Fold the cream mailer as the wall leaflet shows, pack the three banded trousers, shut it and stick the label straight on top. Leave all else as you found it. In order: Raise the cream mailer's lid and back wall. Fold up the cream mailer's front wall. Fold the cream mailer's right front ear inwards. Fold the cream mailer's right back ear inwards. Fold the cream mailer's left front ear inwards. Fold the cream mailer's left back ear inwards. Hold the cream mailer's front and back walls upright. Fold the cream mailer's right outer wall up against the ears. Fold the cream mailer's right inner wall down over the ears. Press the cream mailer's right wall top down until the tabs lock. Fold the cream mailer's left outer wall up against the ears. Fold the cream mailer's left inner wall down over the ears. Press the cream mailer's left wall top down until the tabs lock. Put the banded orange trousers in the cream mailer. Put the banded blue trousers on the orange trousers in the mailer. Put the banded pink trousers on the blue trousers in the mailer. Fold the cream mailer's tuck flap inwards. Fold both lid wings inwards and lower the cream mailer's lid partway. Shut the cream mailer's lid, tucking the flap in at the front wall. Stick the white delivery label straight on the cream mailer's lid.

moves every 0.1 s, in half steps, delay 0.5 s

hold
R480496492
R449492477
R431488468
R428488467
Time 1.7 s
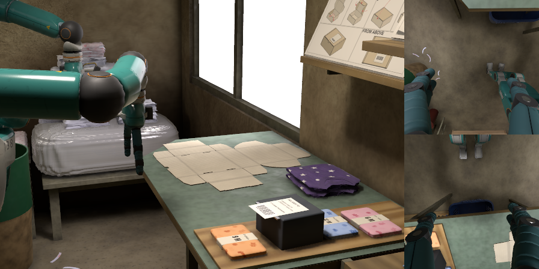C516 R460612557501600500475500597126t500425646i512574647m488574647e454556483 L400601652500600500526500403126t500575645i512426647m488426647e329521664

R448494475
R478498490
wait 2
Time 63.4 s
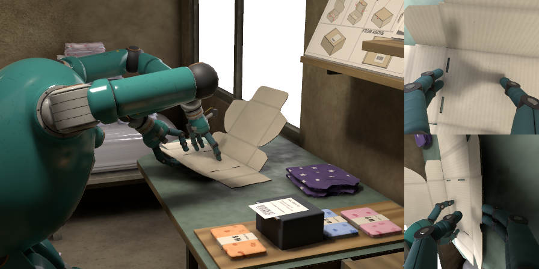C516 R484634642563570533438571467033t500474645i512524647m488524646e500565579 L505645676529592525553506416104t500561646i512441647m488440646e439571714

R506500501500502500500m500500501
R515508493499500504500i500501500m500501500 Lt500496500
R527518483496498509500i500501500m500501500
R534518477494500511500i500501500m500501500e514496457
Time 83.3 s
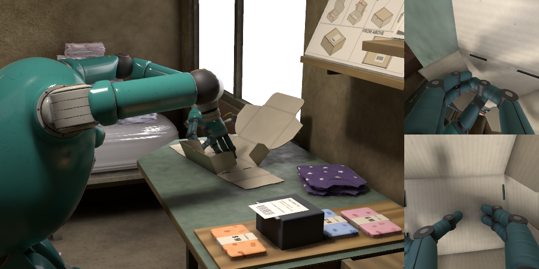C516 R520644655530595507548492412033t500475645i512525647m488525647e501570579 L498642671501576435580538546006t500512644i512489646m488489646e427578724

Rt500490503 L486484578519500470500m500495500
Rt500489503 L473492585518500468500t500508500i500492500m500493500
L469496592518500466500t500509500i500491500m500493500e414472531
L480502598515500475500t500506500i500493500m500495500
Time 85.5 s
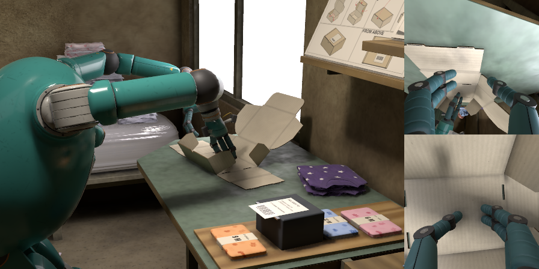C516 R521644655530595508548492413033t500474645i512525647m488525647e501570579 L500640714529582451587500550056t500537646i512464647m488465647e412575731

L518510478
L516514464
L514514455
L509512451t500497500i500503500m500502500
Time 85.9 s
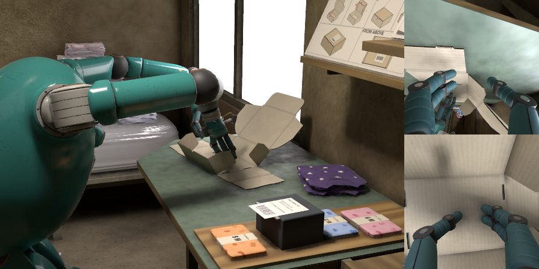C516 R521644655530595507548492413033t500474645i512525647m488525647e501570579 L510641718528582450587501550056t500537646i512464647m488465647e424580725

L492504457502502498500t500493499i500505499m500505499
L475494464503508495500t500496500i500503500m500504500
L470486471510522486500t500494499i500504499m500505499
L476482472515536475500t500487497i500509498m500510498
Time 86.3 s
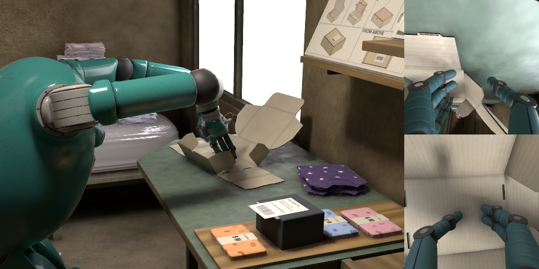C516 R520644655530595508548492413033t500475645i512525647m488525647e500570579 L514643711529582450587500550056t500537646i512464647m488465647e426581724

L490484467520544468500t500477492i500517495m500517495e476486513
L505488462521544463500t500476491i500518495m500518495e487488507
L518494456520528468500t500474489i500522494m500521493
L528498454515508475500t500484495i500515497m500515496
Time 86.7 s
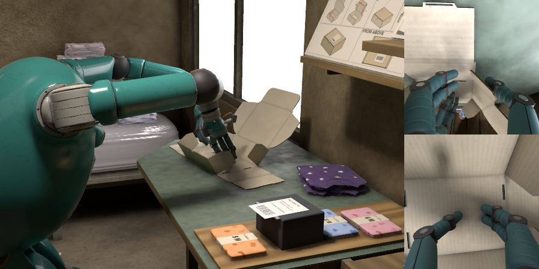C516 R520644655530595508548492413033t500475645i512525647m488525647e500570579 L509642703529582451590493543047t500533645i512468646m488469647e420578727

L535496447507496482500t500485494i500511498m500519494
Rt500486504m500499500 L539498448500488490500t500483492i500508498m500525491
Rt500484504m500498500 L541504458495484495500t500481490i500508498m500527490
L539510468493484497500t500481490i500507498m500527490
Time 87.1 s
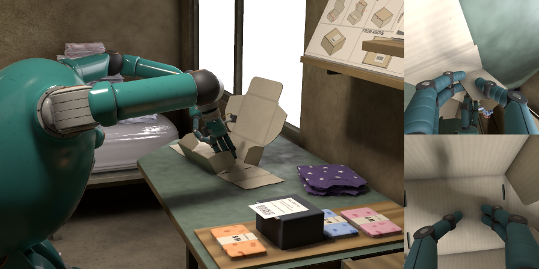C516 R521644655530595507547492412031t500476645i512525647m488525647e501570579 L509640696536582456593466514012t500513640i512487641m488480644e416575729

Rt500483504m500497500 L530516474494488499500t500482491i500508497m500525490
Rt500482504 L523520481494492501500i500509496
Rt500481504 L516518487496496503500t500487494i500508497m500520492
Rt500480504m500498500 L507512493498502502500t500489495i500507498m500518493
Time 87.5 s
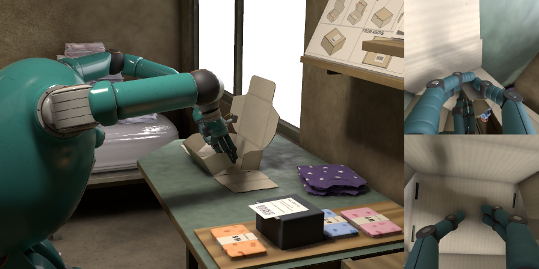C516 R521644655531595506547490412029t500480644i512525647m488527647e501570579 L517640688548579462588457522000t500506638i512498639m488484645e419575728

L487500505504514501500t500495499i500502500m500512496
Rt500479504 L467490517507526503500t500508504i500492504m500501500
L450484534500524512500t500518505i500481505m500489501
Rt500481503 L445482543492514520500t500515506i500486505m500491502
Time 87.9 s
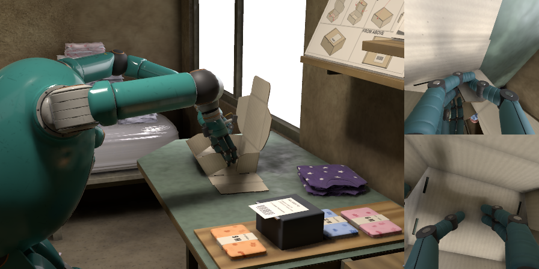C516 R521644655531595506547490412029t500479644i512525647m488525647e501570579 L521641685551578464585458530000t500502638i512498640m488489644e422575726

Rm500501500 L459486532486494525500t500518504i500486503m500485502
L478498514486474531500i500494501m500493501
Rt500486503 L483500505484466534500t500506500i500493500m500494500
Rt500487503m500501500 L477500506479466530500t500501500
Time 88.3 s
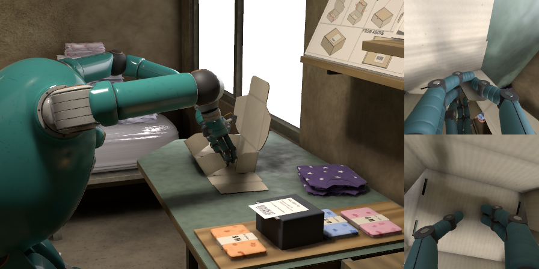C516 R520644655530595507548491413033t500474645i512525647m488524646e501570579 L515640689544580460590460518003t500511642i512491644m488489645e418575728

L461502520474472523500t500499499m500498500
Rt500488503 L449502532472480515500
Rt500489503 L451502540476490503500
L460504538480498494500
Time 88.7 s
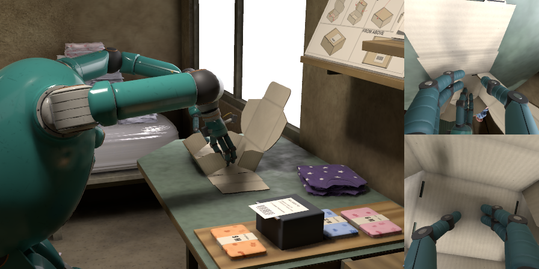C516 R521644655530595507548492413035t500472645i512525647m488524647e501570579 L507637693533584456592482535033t500527646i512478647m488477647e416573729

Rt500489503 L478504525489500494500
Rt500489503
Rt500489503
Rt500490503 L504502501500502500500
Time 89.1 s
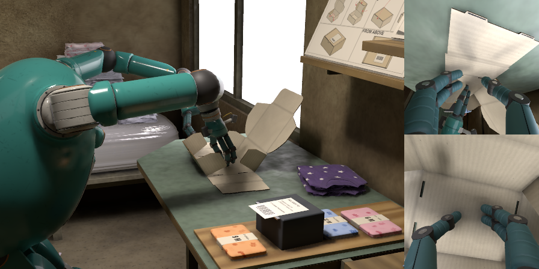C516 R520644655530595507548492413035t500473645i512525647m488525647e501570579 L497637698532578446586500551034t500526645i512475647m488475647e406573733

L502502502
hold
Rt500490503 L507504503500502500500t500504500i500495500m500495500
L529502515506516501500t500505500i500494500m500494500e544502487
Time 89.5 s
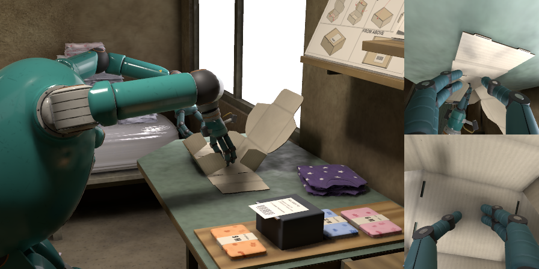C516 R520644655530595508548492413034t500473645i512525647m488525647e501570579 L494637701534574442586500551034t500526645i512475647m488475647e402574734

Rt500491503 L552498527515534501500t500503500i500496500m500496500
L563496531518542501500t500508500i500492500m500492500
L560500525516538501500
L551508502510524500500
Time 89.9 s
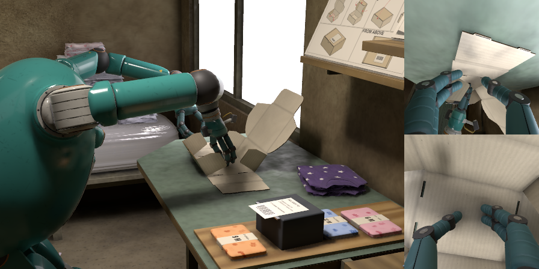C516 R520644655530595508548492413034t500474645i512525647m488525647e501570579 L494637701533574442587500549036t500527645i512475647m488475647e403575733

L543518480t500501500i500498500m500498500
Rt500491503 L539522470502504498500
L536520467501506496500m500501500
L528514466503510493500t500494499i500505499m500505499
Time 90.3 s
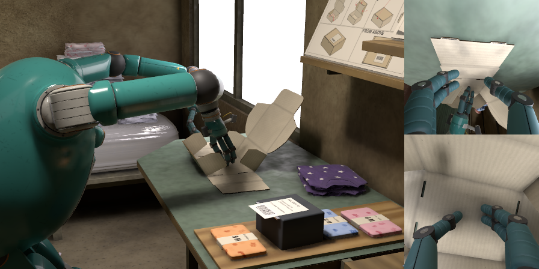C516 R520644655530595508548492413033t500475645i512525647m488525647e501570579 L506637707517581444597496524051t500535645i512467647m488467647e424577725

L518508468504514489500t500497500i500503500m500504500
L505500471505520483500t500492499i500506499m500506499
L493496473507526474500t500484496i500513498m500513498
L494496471508528470500t500473491i500521495m500521495
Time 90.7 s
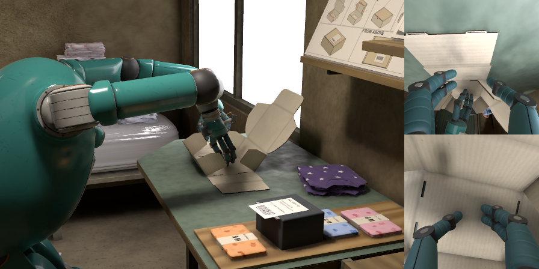C516 R520644655530595508548492413033t500475645i512525647m488525647e501570579 L514640701515582444598494517054t500536645i512465647m488465647e433581719

L502498467510526469500t500472489i500523493m500523493
L511500461509516472500t500477490i500521493m500521493
L516504458506506477500t500489497i500513497m500512497
L522506457501494485500t500497502i500506500m500507500
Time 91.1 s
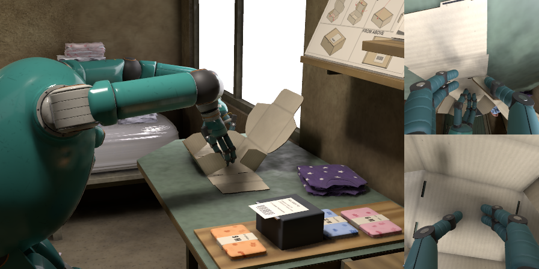C516 R520644655530595508548492413033t500475645i512525647m488525647e501570579 L515640694517582445598481502038t500527644i512472646m488472646e432581720

L529506458498484492500t500502505i500502502m500501503
Rt500491502 L532510463495480497500t500505505i500500502m500497503
L532512474494480499500t500505505i500500502m500497503
L527514483494482501500t500514508i500493504m500490505
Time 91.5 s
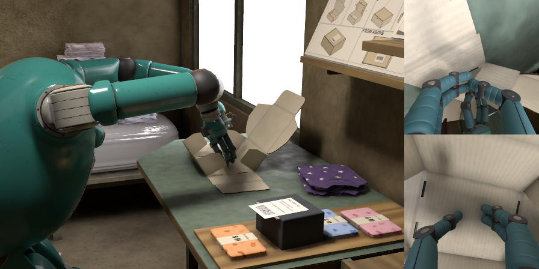C516 R520644655530595508548492413033t500475645i512525647m488525647e501570579 L517640686527581448591461487000t500499634i512494640m488496639e428580723

L522512488496488503500t500514507
L513508495496494503500t500512505e509496494
L505502503500500500500t500511503i500495501m500495501
L483494518504512499500t500509501i500496500m500496500
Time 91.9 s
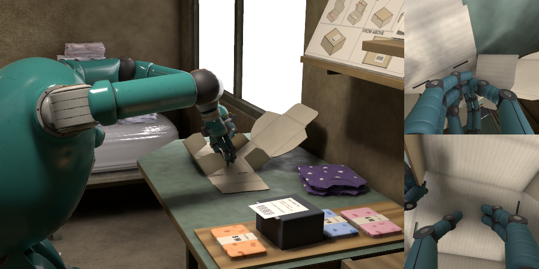C516 R520644655530595508548492413033t500475645i512525647m488525647e501570579 L523641678537579450590457500000t500501639i512493643m488496643e430581722

Rt500491503 L466484533506524499500t500508501m500496500
L459486553504522509500t500511500i500493500m500493500
L463490560500512520500t500507500i500496500m500496500
L475492539495492527500t500503499i500494500m500494500
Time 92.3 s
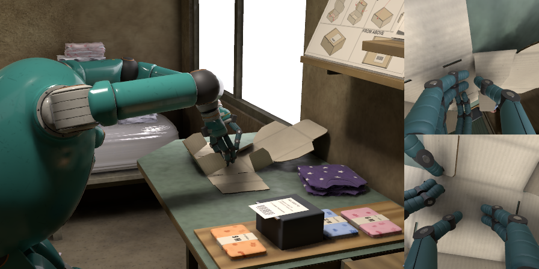C516 R520644655530595508548492413033t500475645i512525647m488525646e501571579 L525643676539578451591458506011t500515646i512486647m488487647e432581720

L487494515494474534500i500495500m500495500
Rt500491503 L487496509493466536500
L485496515490464534500m500497500
L474500534483470530500
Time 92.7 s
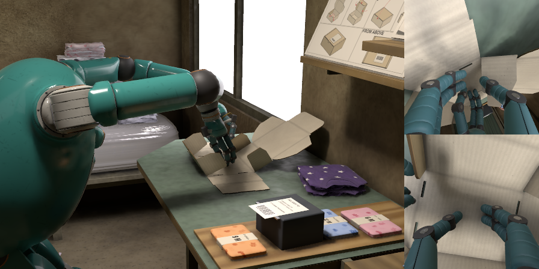C516 R520644655530595508548492413033t500475645i512525647m488525646e501570579 L517639686527581448593464492029t500526646i512480647m488480647e428579723

L464500548476480521500i500499500
L463502552475492507500
L472502546479498496500
L485504529
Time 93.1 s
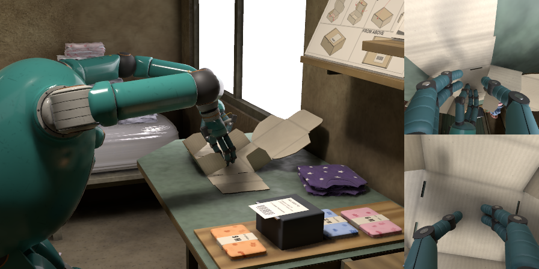C516 R520644655530595508548492413033t500475645i512525647m488525646e501570579 L513638689518584449598489516033t500526645i512476647m488476647e429576722

hold
L502502502500502500500
hold
hold
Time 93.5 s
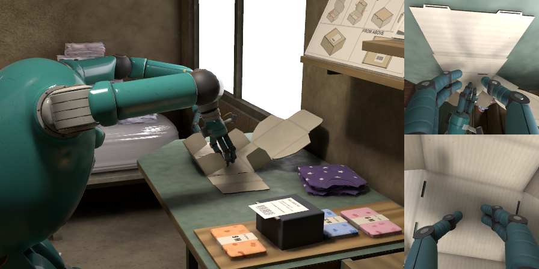C516 R520644655530595508548492413033t500475645i512525647m488525646e501570579 L505637699517575437596500526034t500526645i512475647m488475647e422580726

L504502499
R503522495 L504502497 B500501500
R503522493 L501502496 B501503499
R502522489 L501502494 B502505498
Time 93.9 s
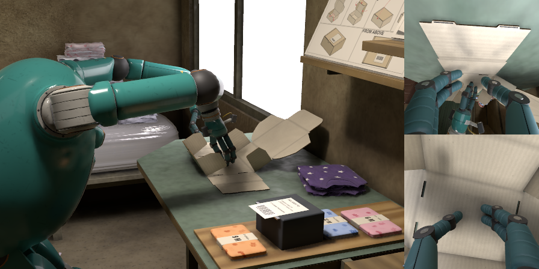C516 R520644655530595508548492413033t500475645i512525647m488525646e501570579 L504637700517574436597500526034t500526645i512475647m488475647e422580727

R502522487 L500504492 B502507498
R503522483496500499500 L500504488498498500500 B503509498
R503522481496498499500t500492502 L499502484 B503510498
R502522479 L501502482 B504511497
R502522477 L500502480 B504513496
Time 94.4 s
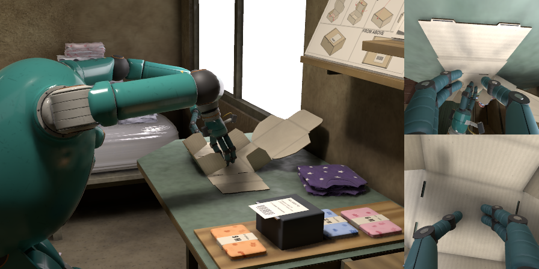C516 R520644655530595508548492412033t500474645i512525647m488525646e501570579 L504637700517575436597499526034t500526645i512475647m488475647e422580728

R501522475 L498502480500498502500 B504514496
R501522473494500499500 L498502478 B504515496
R501522473494498499500 L497502476500498500500 B505515496
R501522473t500493503 L499502476e496488501 B505515496
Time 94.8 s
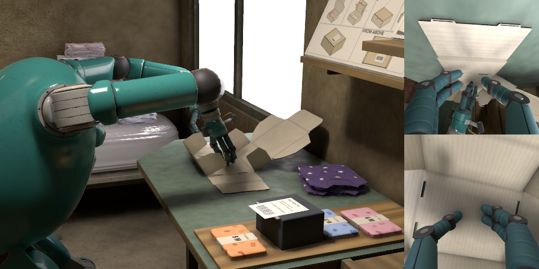C516 R520644655530595508548492413033t500475645i512525647m488525646e502569579 L504637700518574435597500526034t500526645i512475647m488475647e421580733

R503522473 L500502478500498500500e498488500 B505514497
R503522473496500499500 L500502478 B504514497
R503522473 L498506478 B504513496
R504522477496500499500t500492502 L499502482500498500500 B504512496
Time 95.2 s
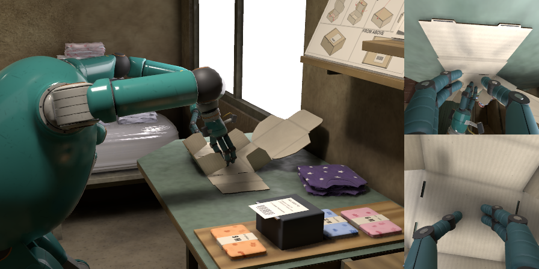C516 R520644655530595507548492412034t500474645i512525647m488525646e503569579 L504637699517574435597500526034t500526645i512475647m488475647e421579740

R504522479 L499502484 B504511497
R504522479 L499502486 B503510498
R503522483496500499500t500493502 L502502487 B502508498
R504522487 L502502491 B502506498
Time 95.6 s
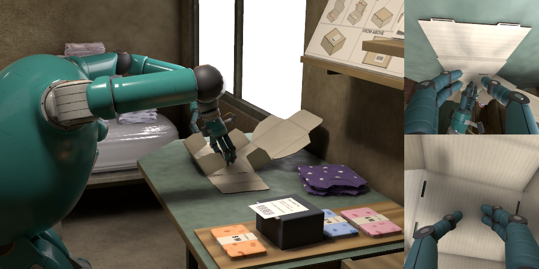C516 R520644655530595508548492413033t500475645i512525647m488525646e503567580 L504637700517574435597500526034t500526645i512475647m488475647e422577746

L500502492 B501504499
R505522493
hold
hold
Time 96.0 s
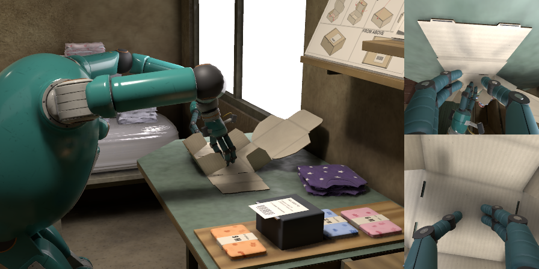C516 R520644655530595508548492413033t500474645i512525647m488525646e503567580 L504637700517574436597499526034t500526645i512475647m488475647e423577750

hold
hold
R502502502500500500500 Lt500501500i500499500m500499500
Rt500494503 Lt500514502i500486502m500486502
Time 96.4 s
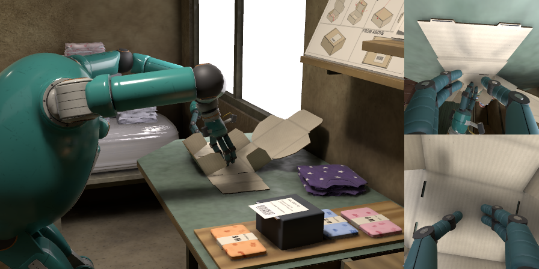C516 R520644655531595508548492413033t500475645i512525647m488525646e503567580 L504637700517574435597499525034t500526645i512475647m488475647e423577751

Lt500541500i500459500m500459500
Rt500498501 Lt500562489i500443493m500444493
Lt500560479i500441483m500441483
Rt500499500 Lt500539480i500458480m500457480
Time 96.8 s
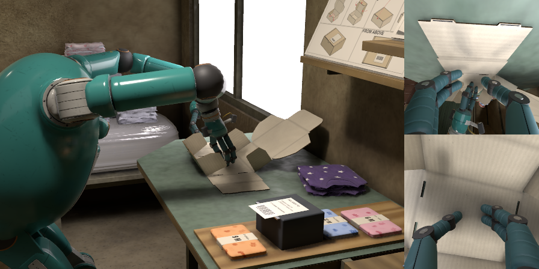C516 R520644655530595509548493413037t500471646i512525647m488525646e503567579 L504638700517574435597500525035t500527645i512474647m488474647e423577751

Lt500519487
Rt500499500 Lt500507494m500491492
Rt500500499 Lt500505495i500496497
hold
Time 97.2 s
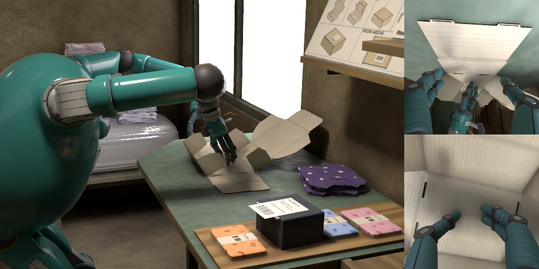C516 R520644655530595509548492413036t500471647i512525647m488525646e503567579 L504637700517574435597500525126t500583639i512421643m488421643e423577751

Rt500501500 L504504501498502500500
R500506498t500501500 L522512506492514500500
R500508498 L538522509486526501500
R502510498t500502500 L544528508484530501500
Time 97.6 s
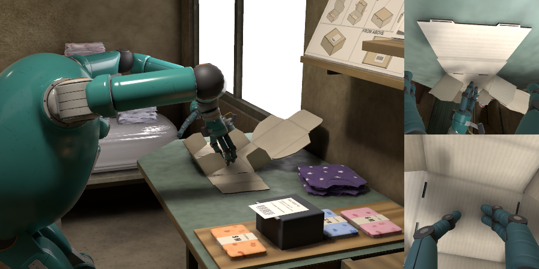C516 R520644655530595508548492413036t500472646i512525647m488525646e503567579 L504637700517574435597500525126t500601627i512398629m488399629e423577751

R502514498 L541530492486522501500
R501516496 L536534475492510502500
L528528464496504503500
Rt500501500 L520516457500500502500
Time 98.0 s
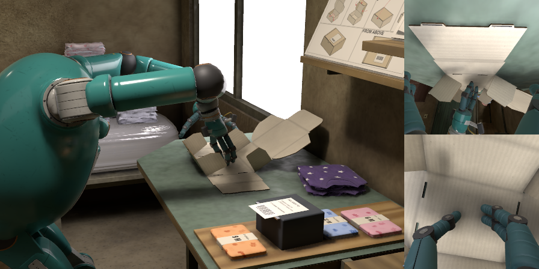C516 R520644656531595509548492413035t500472646i512525647m488525646e503567580 L509640701510571430599501515126t500602626i512397629m488399630e430582747

L516506456
L511502461
L506500466
L500498469499500496500
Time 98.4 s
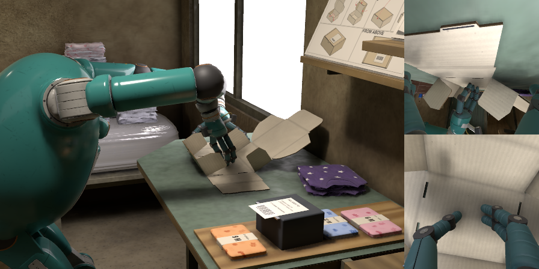C516 R520644656531595509548493413034t500473645i512525647m488525646e503567579 L516646696501565424600503504126t500602626i512397629m488399630e443590735

L488494480500500492500
Rt500502501m500499501 L476492490500500492500
L468492494498500492500
L466494494497500493500
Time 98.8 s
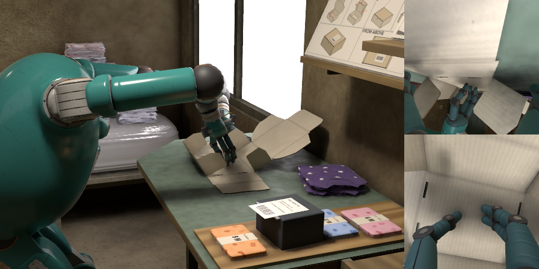C516 R520644656530595509548493413034t500473645i512525647m488525646e503567579 L518647687501566425600503504126t500602626i512397629m488399630e445591733

L468496492495496493500
L474498491493494493500t500499500
Rm500499500 L485500495495496495500
hold
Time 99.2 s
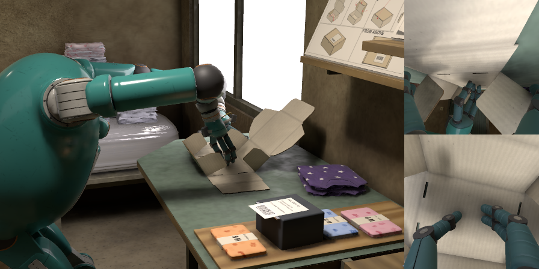C516 R520644656530595509548493413034t500474646i512525647m488525647e503567579 L513645684505565425600497504126t500602626i512397629m488399630e439589739

L500500500
L500500500500500500500
Rt500501500
L502502498
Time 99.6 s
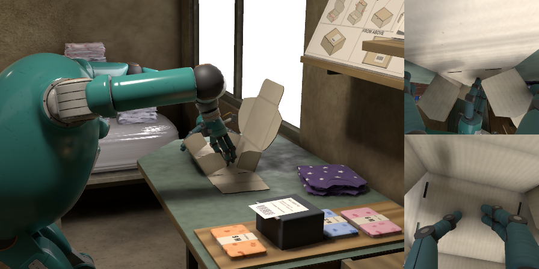C516 R520644656530595509548493413034t500474646i512525647m488525647e503567579 L508644682511562422599492508126t500602625i512397629m488399630e431589745

Rm500498500 L504502489500492500500
L508502480500482500500
L507502474498478500500
L507502474496480501500e493488505
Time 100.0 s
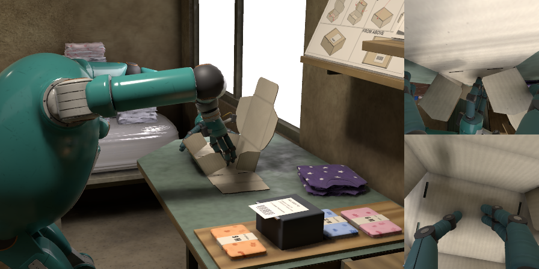C516 R520644656530595509548493413034t500474646i512525647m488525647e503567579 L507644682511562422599492508126t500602626i512397629m488399630e431589746

L511496482489488506500e502502498
Rt500501500 L514488489478496510500i500504502m500499500e508526490
L509484496473500505500t500497503i500503502m500503502e503536493
L504480499475500499500t500496503i500503502m500505504e492526502
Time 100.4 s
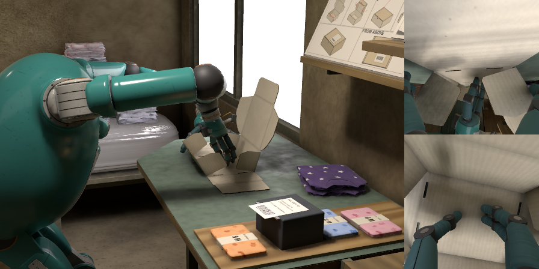C516 R520644656530595509548493413034t500474646i512525647m488525647e503567579 L509644679520561424598492520126t500602626i512397629m488399630e429588747

Rt500501500 L502484500485500497500m500506504
Rm500498499 L502492502t500496503i500502502m500504503
L502496502
R501516496 Li500502502
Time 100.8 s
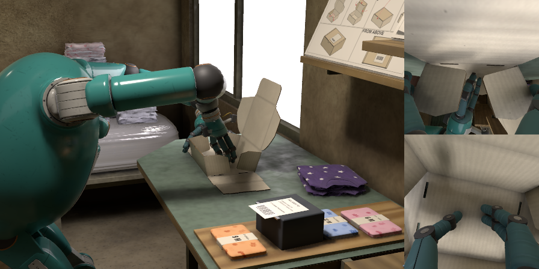C516 R520644656531595509548493413034t500474645i512525647m488525647e503567579 L510642677522551417597500526126t500601626i512400630m488398629e429592746

L500498500t500498502m500502501
L500498500
Rt500499501 Li500501500m500502501
Rm500499501 Lt500498502i500502501m500502502
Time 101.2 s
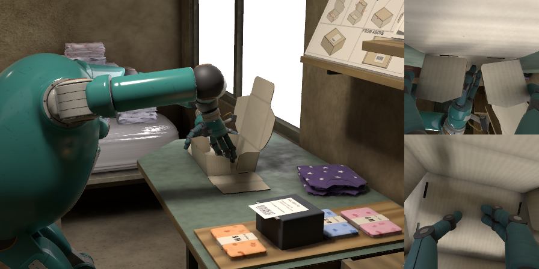C516 R520644656531595509548493413033t500475645i512525647m488525646e503567579 L511639677523546414597500526126t500598629i512402632m488402632e428594747

Lt500497502i500503501m500503502
Lt500495503i500503502m500504503
L502500500t500495504i500503502m500505503
Rt500499501 Lt500495504i500503502m500505503
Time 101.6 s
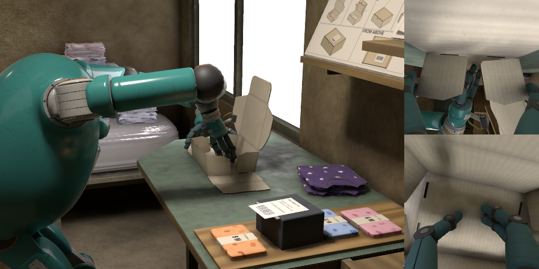C516 R520644656530595509548493413033t500475645i512525647m488525646e503567579 L510639677523546414597500526126t500597630i512403633m488404633e427593747

Rm500500501 Lt500495503i500503502m500505503
Lt500494504i500505502m500506503
Rm500501501 Lt500491505i500508503m500509504
Lt500491506i500508504m500510505
